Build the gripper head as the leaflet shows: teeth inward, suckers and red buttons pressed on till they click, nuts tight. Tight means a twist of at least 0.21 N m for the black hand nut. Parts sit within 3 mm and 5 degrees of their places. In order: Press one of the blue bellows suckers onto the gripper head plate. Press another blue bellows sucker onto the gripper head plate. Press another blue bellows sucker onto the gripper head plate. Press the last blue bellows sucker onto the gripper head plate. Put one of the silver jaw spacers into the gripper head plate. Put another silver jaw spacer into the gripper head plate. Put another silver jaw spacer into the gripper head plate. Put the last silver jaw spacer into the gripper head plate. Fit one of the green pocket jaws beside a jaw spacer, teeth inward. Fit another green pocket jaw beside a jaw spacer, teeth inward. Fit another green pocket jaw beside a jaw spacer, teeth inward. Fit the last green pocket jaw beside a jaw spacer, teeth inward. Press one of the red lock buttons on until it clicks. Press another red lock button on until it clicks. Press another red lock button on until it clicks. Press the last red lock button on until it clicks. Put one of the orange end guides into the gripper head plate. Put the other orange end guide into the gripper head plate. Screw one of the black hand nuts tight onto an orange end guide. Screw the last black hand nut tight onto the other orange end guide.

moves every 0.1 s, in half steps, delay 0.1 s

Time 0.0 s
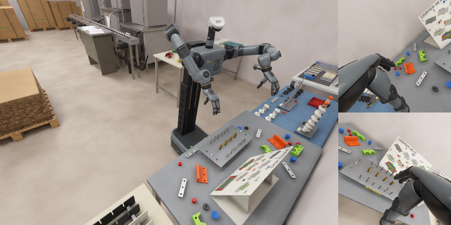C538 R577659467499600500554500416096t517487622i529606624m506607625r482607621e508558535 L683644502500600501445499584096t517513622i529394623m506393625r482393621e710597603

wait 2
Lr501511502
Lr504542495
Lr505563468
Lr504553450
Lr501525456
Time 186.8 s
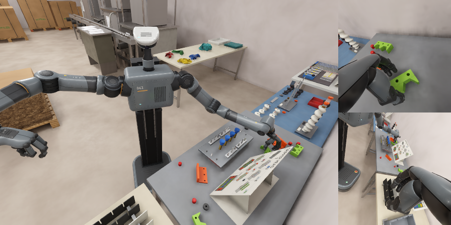C538 R380625342500600500600500510033t517522624i526571625m506571624r487540567e359591420 L680716426488598482401486491057t516490623i527417625m506417624r487460567e583663477

L500532500
L500522498500500500500
L500510500
L500502500
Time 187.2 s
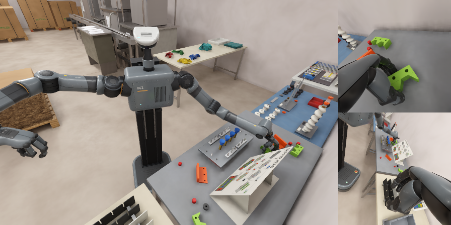C538 R380625342500600500600500510033t517522624i526571625m506571624r487540567e359591420 L680722426487597481401486491056t516490623i527417625m506417624r487460567e583663475

Lm500499501
hold
Lt500496500i500503500m500502501
Lt500494500i500505500m500505500
hold
Lt500496500i500505500m500505500
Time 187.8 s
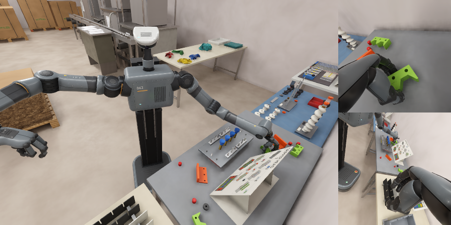C538 R380625342500600500600500510033t517522624i526571625m506571624r487540567e359591420 L680722426488598482401486491049t517486623i527420625m506420625r487460567e583663475

Lt500496500i500505500m500505500
Li500505500m500505500
Lt500497500i500505500m500500501
Lt501495500i500502500m500502500
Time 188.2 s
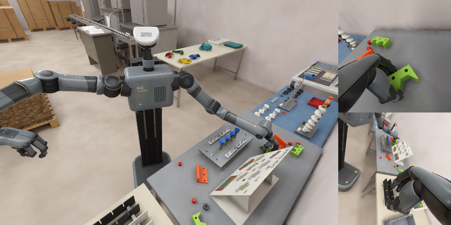C538 R380625342500600500600500510033t517522624i526571625m506571624r487540567e359591420 L680722426488597481401486491042t517483624i526425625m506424625r487460567e583663475

Lt501482497i499507499m500507498r500500498
Lt503471493i499513497m500513496r500500497
Lt503470491i499515496m500514495
Lt503469491i499517496m500517495r500500497
L500496500r500500497
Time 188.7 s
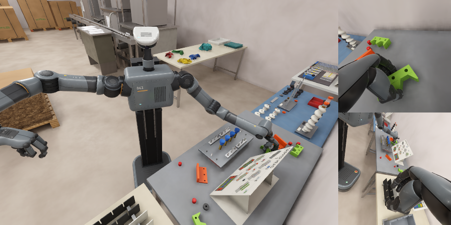C538 R380625342500600500600500509033t517522624i526571625m506571624r487540567e359591420 L680722426488597481401486491039t517480623i526426625m506425624r487460564e583663475

L500488500
L500476500r500500497
L500456500e508492516
L500444502
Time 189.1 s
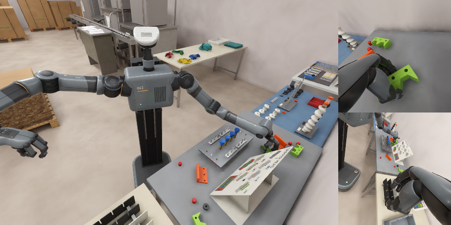C538 R380625342500600500600500509033t517522624i526571625m506571624r487540567e359591420 L680717426488597481401486491039t516481623i526426625m506425625r487460560e583663477

L500460502r500499498
hold
hold
Lr500499498
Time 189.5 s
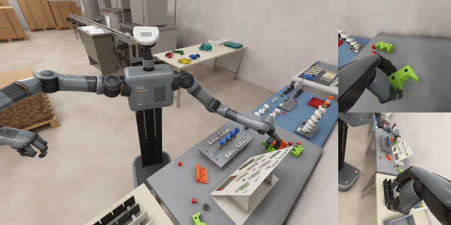C538 R380625342500600500600500509033t517522624i526571625m506571624r487540567e359591420 L680712426488597481401486491038t516481623i526426625m506425625r487459558e584662479

L500494500
L498472500
L494446500500502500500
L478424498500510500500
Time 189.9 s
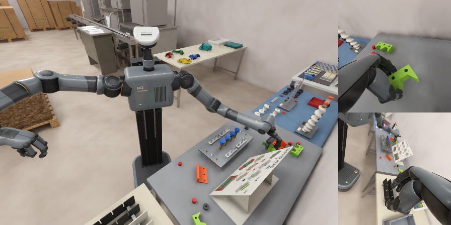C538 R380625342500600500600500509033t517522624i526571625m506571624r487540567e359591420 L680709426488597481401486491038t516481623i526426625m506425625r487458557e584662480

L458414495500516500500
L438416493500524500500
L420424490500530502500
L408436488500536502500
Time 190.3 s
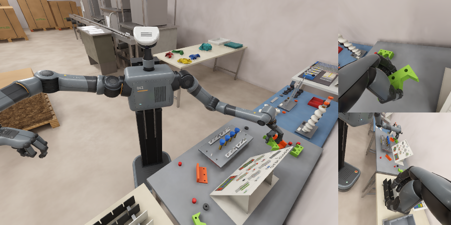C538 R380625342500600500600500510033t517522624i526571625m506571624r487540567e359591420 L670691424486598483401486504038t516481623i526426625m506425625r487458556e582664488

L402446488500538502500
L400458486500540502500
L400464486500540502500e481510536
L398474486500540502500
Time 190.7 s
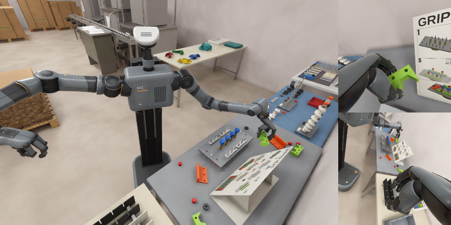C538 R380625342500600500600500510033t517522624i526571625m506571624r487540567e359591420 L649681421482598488406486531038t516481623i526426625m506425625r487458556e577667496

L398480486500540502500
L398486486500540502500
L398494486500540502500
L398506484500538502500
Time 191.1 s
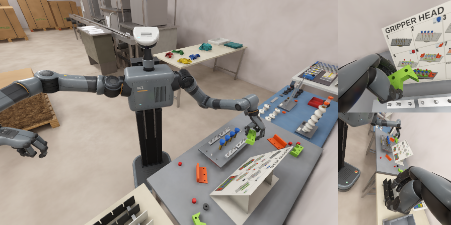C538 R380625342500600500600500510033t517522624i526571625m506571624r487540567e359591420 L628676419479598494419487557038t516481623i526426625m506426625r487458556e572669502

L402518486500536502500
L420534488500532502500
L444546491500524502500
L470548495
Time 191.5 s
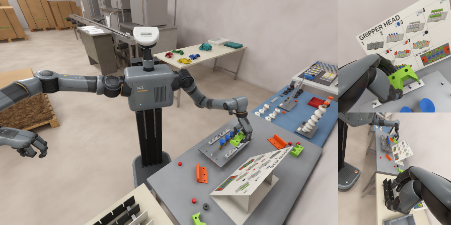C538 R380625342500600500600500510033t517522624i526571625m506571624r487540567e359591420 L608683416478598500436486576038t516481623i526426625m506426625r487458556e566672506

L488542498
L496526500
hold
L500500500
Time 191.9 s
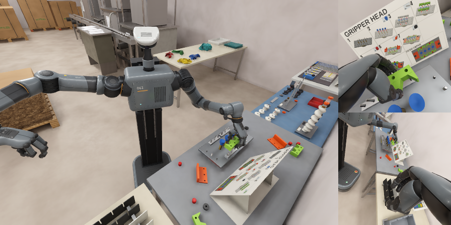C538 R380625342500600500600500510033t517522624i526571625m506571624r487540567e359591420 L606689416478597500437486577038t516481623i526426625m506426625r487458556e563673508

hold
L502502500500502500500
L502512498498502498500
L504522498t505469491r500499500
L502522500500500498500
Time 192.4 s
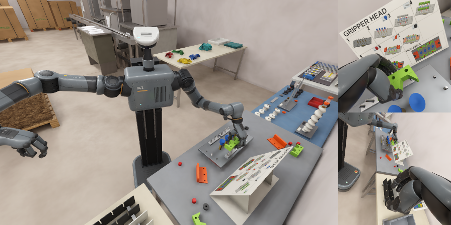C538 R380625342500600500600500509033t517522624i526571625m506571624r487540567e359591420 L607692415478598499438487577038t516481623i526426625m506426625r487458556e562673508

L500514500
L500512500
L500512500
hold
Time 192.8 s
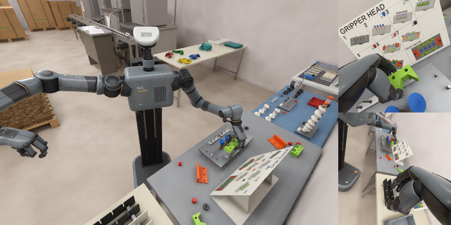C538 R380625342500600500600500509033t517522624i526571625m506571624r487540567e359591420 L607694415479598499438487577038t517481623i526426625m506426625r486457556e561673509

L500502502
hold
hold
L500512500
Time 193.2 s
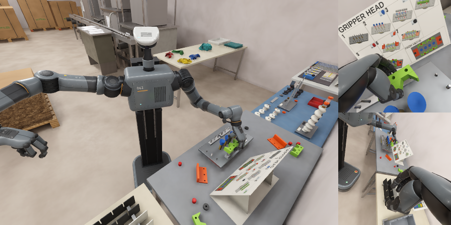C538 R380625342500600500600500509033t517522624i526571625m506571624r487540567e359591420 L607695415479598499438487577038t517481623i526426625m506426625r486457556e561673509

L500526500
L500534500
L500532500
L500526500
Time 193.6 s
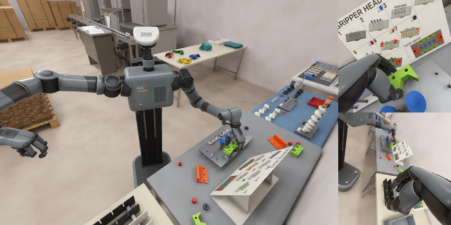C538 R380625342500600500600500509033t517522624i526571625m506571624r487540567e359591420 L607701415479598499438487577038t517481623i526426625m506426625r486457556e559674509

L500518500t502469491
hold
hold
L500504500500500500500
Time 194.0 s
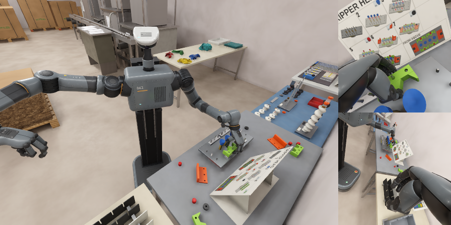C538 R380625342500600500600500510033t517522624i526571625m506571624r487540567e359591420 L607703415479598499438488577038t517481623i526426625m506426624r486457556e558675510

hold
Lt502476494i499512497m500512496
Lt501492499i500504500m500504499
Lt500501500i500499500m500499500
Lt500501500i500499500m500499500
Lt500501500i500498500m500498500
Lt500502500i500498500m500498500
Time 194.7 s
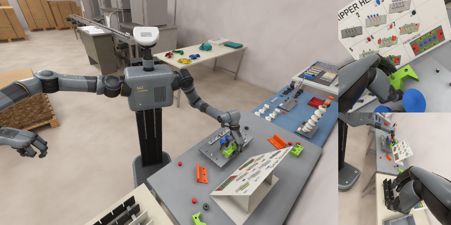C538 R380625342500600500600500509033t517522624i526571625m506571624r487540567e359591420 L607704415479598499438488577043t516484624i526424625m506424625r486457556e558675510

Lt500503500i500497500m500497500
hold
L500494500i500499500m500499500r500501503
L500470500t500499500r500502506
L500444500r500503507
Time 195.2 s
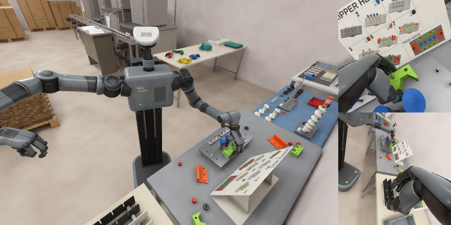C538 R380625342500600500600500509033t517522624i526571625m506571624r487540567e359591420 L607703415479598499438487577048t516486624i526422625m506421625r487458558e559674510

L500432500r500501506
L500432500r500500504
L502432500r500500503
L500432500
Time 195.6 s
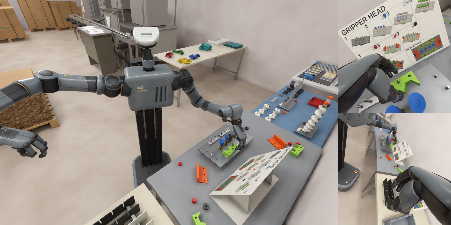C538 R380625342500600500600500510033t517522624i526571625m506571624r487540567e359591420 L607687415479598499438488577047t516485624i526422625m506421625r487460566e564672508

L500432500
L500430500
L500430500
L500432500
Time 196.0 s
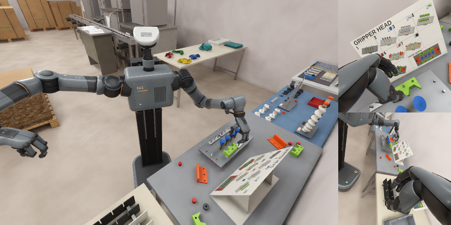C538 R380625342500600500600500510033t517522624i526571625m506571624r487540567e359591420 L607674415479598499438488577047t516485624i526422625m506421625r487460566e570670503

L502432500
L502436500e540470487
L500460500e530474501
hold
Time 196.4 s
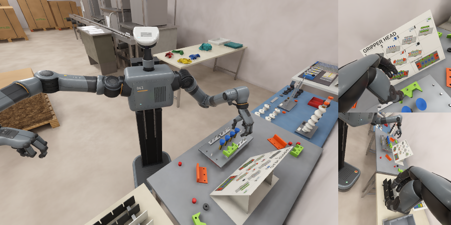C538 R380625342500600500600500509033t517522624i526571625m506571624r487540567e359591420 L607660415479598499438488577047t516485624i526422625m506421625r487460566e577665501

hold
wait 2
L500500500
B500500498
B500500492
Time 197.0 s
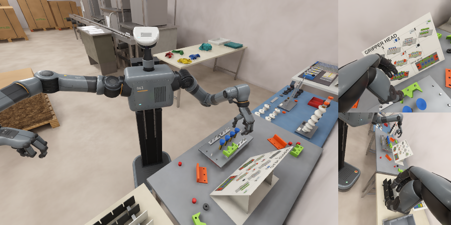C538 R380625342500600500600500509033t517522624i526571625m506571624r487540567e359592420 L607660415479598499438487577047t516485624i526422625m506421625r487460566e577665501

B500500483
B500500473
R496500502 L498498498 B500500464
B500500456
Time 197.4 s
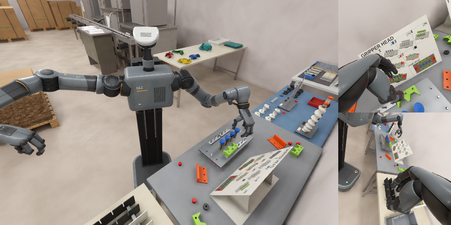C538 R372625347500600500600500504033t517522624i526571625m506571624r487540567e355591428 L603660408479598500442487581047t516485624i526422625m506421625r487460566e578665493

B500500449
L498500500 B500500442
R498500502 B500500437
L498500500500502500500 B500500431
